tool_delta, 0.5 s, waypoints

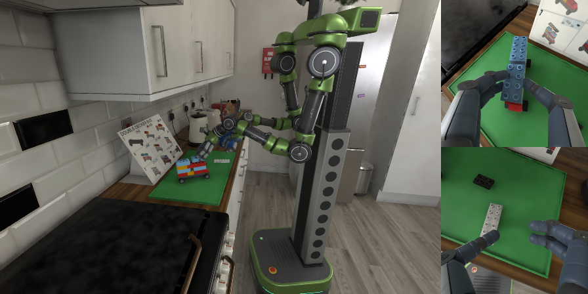R 25 485 1236, -67 74 -3, -24 -18 95, 43, tips 0 -31 130, 12 30 131, -12 29 131. L -112 423 989, -59 69 -42, -41 19 89, 23, tips 0 20 144, 12 -18 145, -12 -21 146. Base. Camera 1460, 0 35 94, 100 0 0

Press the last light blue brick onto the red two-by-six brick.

R500500500500500500501t500499499i500501500m500501499 L493501501500500500486t500475489i500520492m500525489 B500500500
